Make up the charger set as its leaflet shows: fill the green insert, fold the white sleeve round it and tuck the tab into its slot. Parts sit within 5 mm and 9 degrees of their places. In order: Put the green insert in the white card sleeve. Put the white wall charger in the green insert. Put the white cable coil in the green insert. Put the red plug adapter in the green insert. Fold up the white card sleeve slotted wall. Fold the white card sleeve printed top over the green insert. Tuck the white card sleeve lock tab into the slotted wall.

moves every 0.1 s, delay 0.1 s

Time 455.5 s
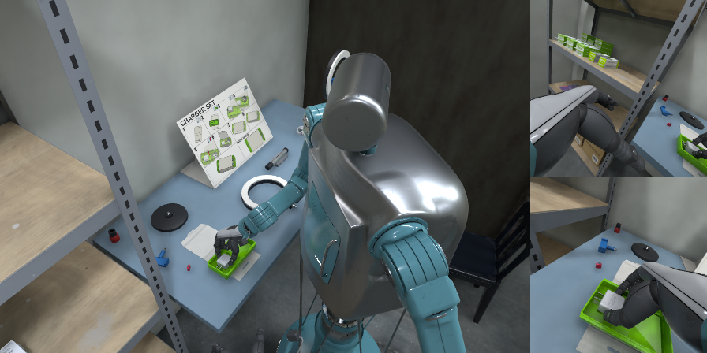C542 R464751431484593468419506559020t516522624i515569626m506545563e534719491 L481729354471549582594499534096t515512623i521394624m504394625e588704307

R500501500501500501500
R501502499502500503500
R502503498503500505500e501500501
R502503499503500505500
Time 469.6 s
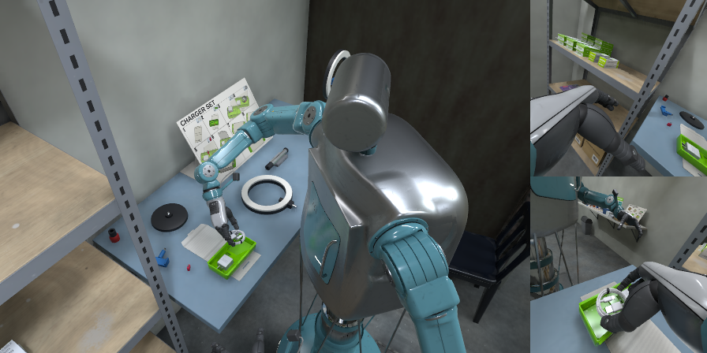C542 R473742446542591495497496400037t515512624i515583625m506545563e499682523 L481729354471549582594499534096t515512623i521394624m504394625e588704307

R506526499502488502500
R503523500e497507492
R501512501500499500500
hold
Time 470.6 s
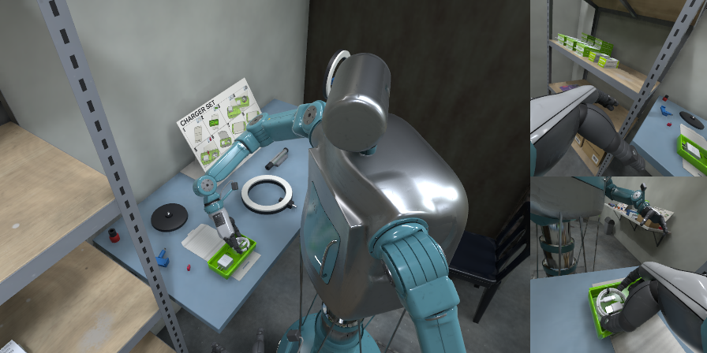C542 R475751446540592504514498401037t515512624i515583625m506545563e496687516 L481729354471549582594499534096t515512623i521394624m504394625e588704307

R500505500
R500503500
R499501500
hold
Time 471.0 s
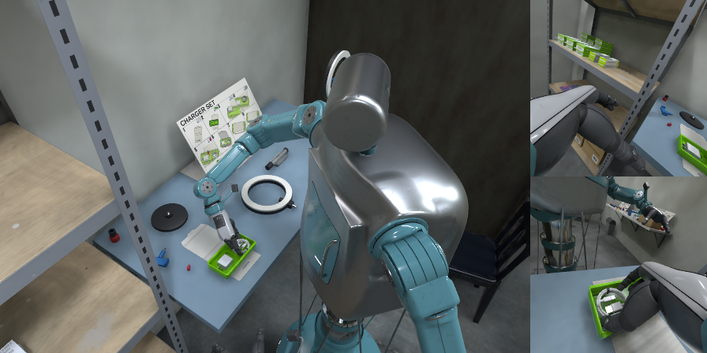C542 R475753446539592503515497401037t515512624i515583625m506545563e496688516 L481729354471549582594499534096t515512623i521394624m504394625e588704307

R499500501
R500501500501500502500
R500502500502500503500
R501502500503500503500
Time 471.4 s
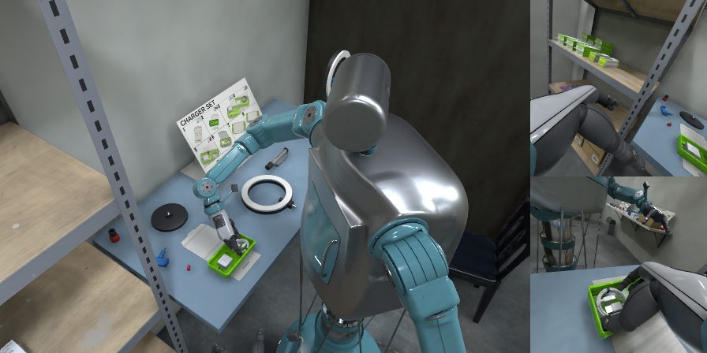C542 R475754446538592504515498401037t515512624i515583625m506545563e496688516 L481729354471549582594499534096t515512623i521394624m504394625e588704307

R501502500
R500502500502499502500
hold
R500502501501500501500
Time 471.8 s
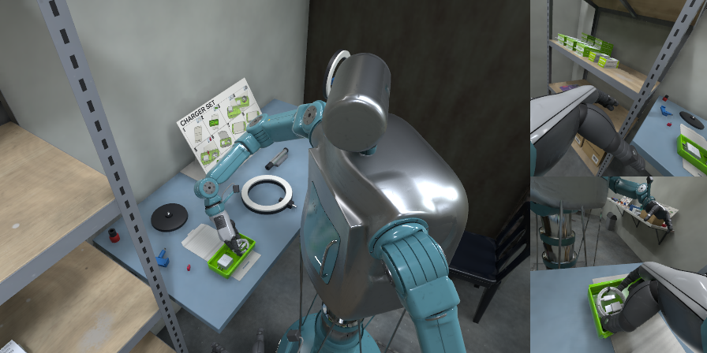C542 R475754446535593507516501401037t516512624i515583625m506545563e496687516 L481729354471549582594499534096t515512623i521394624m504394625e588704307

hold
hold
R500501501
R500499500
R500498500
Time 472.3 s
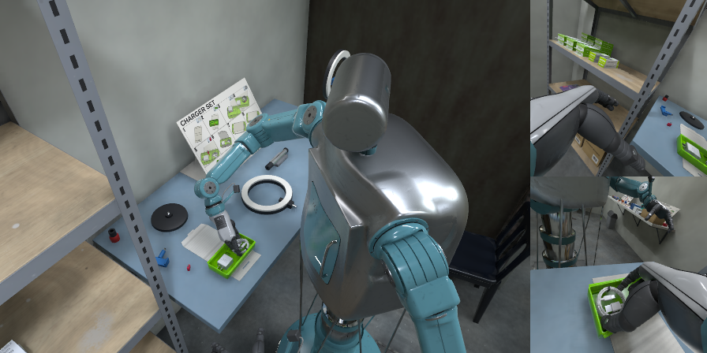C542 R474754446534594507516502401037t516512624i515583625m506545563e496687516 L481729354471549582594499534096t515512623i521394624m504394625e588704307

R500498500500500501500t499511499
R500498500499500505500
R501498500498500510500
R502499501498499513500
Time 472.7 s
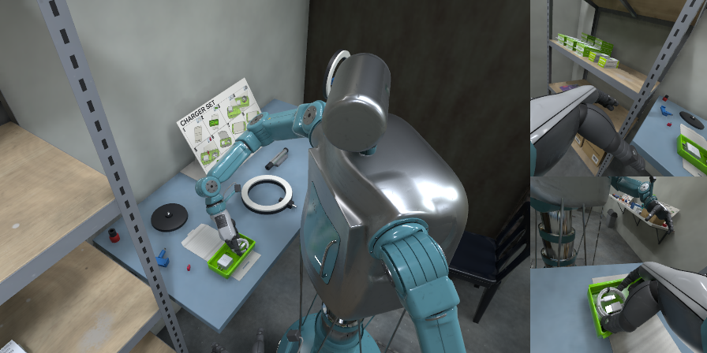C542 R474753446529595507515502401037t515512624i515583625m506545563e497686517 L481729354471549582594499534096t515512623i521394624m504394625e588704307

R502499501498499512500
R502499501498500507500
R500500500499500503500
hold
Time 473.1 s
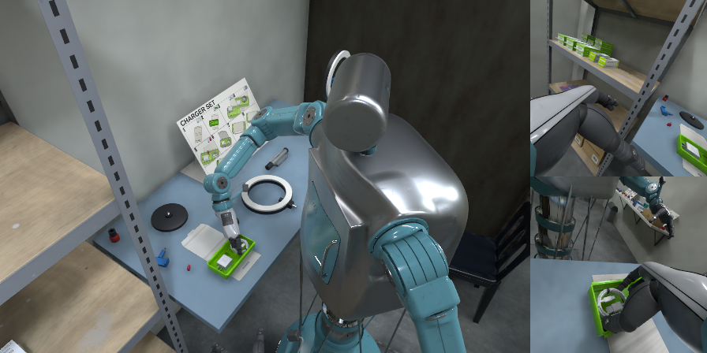C542 R475753447516599504516502401037t514512624i515583625m506545563e500684522 L481729354471549582594499534096t515512623i521394624m504394625e588704307

R500500500
hold
R500501500500500498500
R500501499501500496500
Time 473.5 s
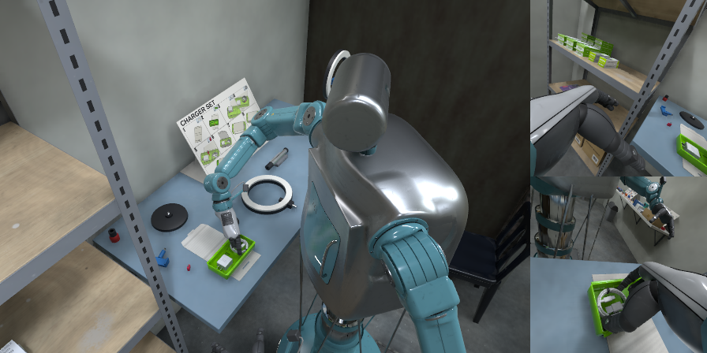C542 R475753447516599504516502401037t514512624i515583625m506545563e500684522 L481729354471549582594499534096t515512623i521394624m504394625e588704307

R499502499501500495500
R500502499501500495500
hold
R501501500
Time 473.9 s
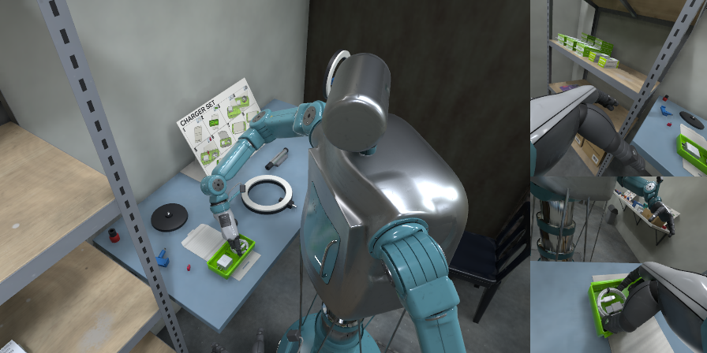C542 R475754446522597506516502401037t514512624i515583625m506545563e499685520 L481729354471549582594499534096t515512623i521394624m504394625e588704307

hold
R501501500t501511499i501489500
hold
hold
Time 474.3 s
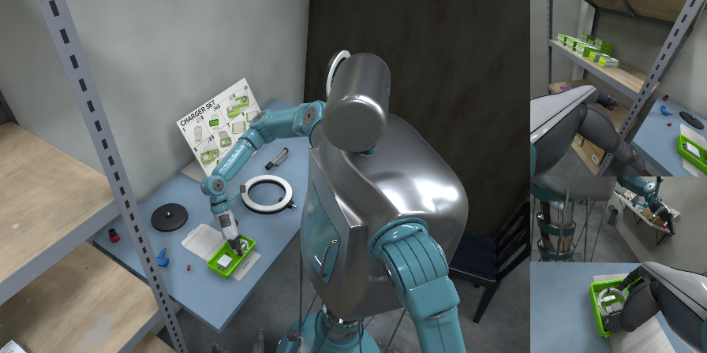C542 R475754446523597506516502401037t514512624i515583625m506545563e499686520 L481729354471549582594499534096t515512623i521394624m504394625e588704307

hold
R500500499t501505500i501494500
R501500499t499500500i500500499
R501499499t500499500i500501500
R501498499t500499500i500502500
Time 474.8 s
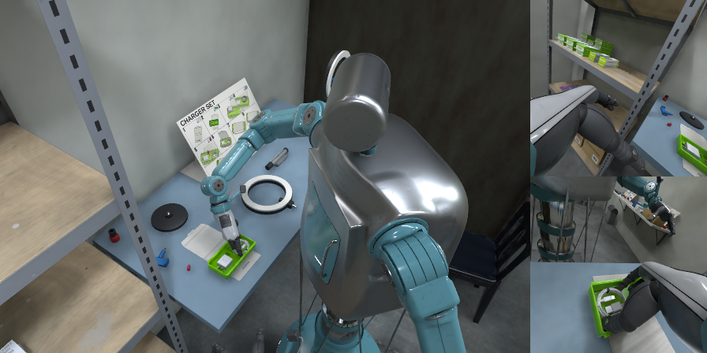C542 R475754446523597506516502401038t514511624i515584625m506545563e499686520 L481729354471549582594499534096t515512623i521394624m504394625e588704307

R500491499
R500483500
R500475501t500499500i500499500m500500502
R500472500m500499506
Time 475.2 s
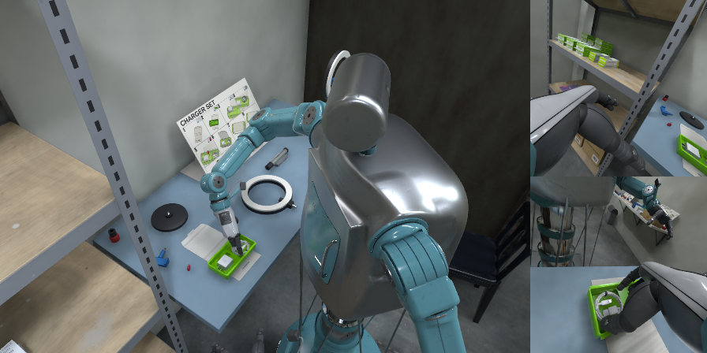C542 R475749446522597506516502401040t514510624i515585625m506545563e499684521 L481729354471549582594499534096t515512623i521394624m504394625e588704307

R500481500m500498507
Rt501500500m500499507
Rm500500505
R500500500
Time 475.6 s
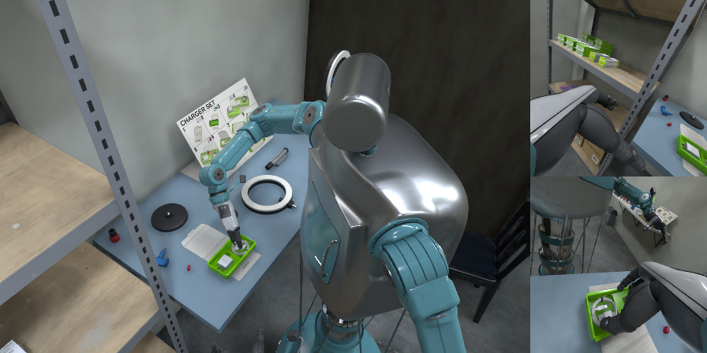C542 R475743446522597506516502401039t515510624i515585625m506543571e498681523 L481729354471549582594499534096t515512623i521394624m504394625e588704307

R499498499500501500500t500502500i500497500m500501502
R496492496499507500500t500508500i500491500
R492485493498515500500t500511500i500488500m500500501
R489486489497524500500t500511500i500488500
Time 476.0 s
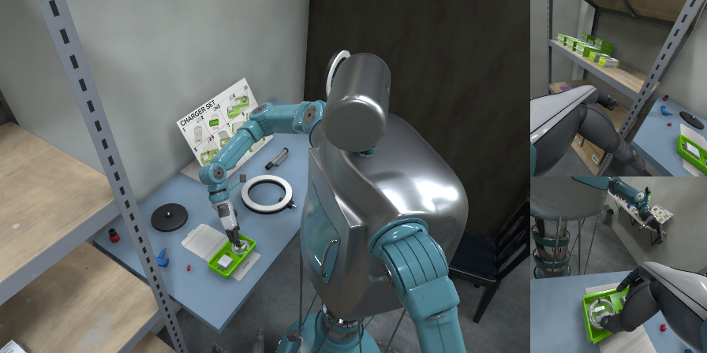C542 R474740445523597503509501400033t515514624i515579625m506544574e498680523 L481729354471549582594499534096t515512623i521394624m504394625e588704307

R486491486497530500500t500510500
R484494484496533501500t500507500i500495500
R484495484496534501500t500503500i500496500
R485495484495534500500t500499500i500498500
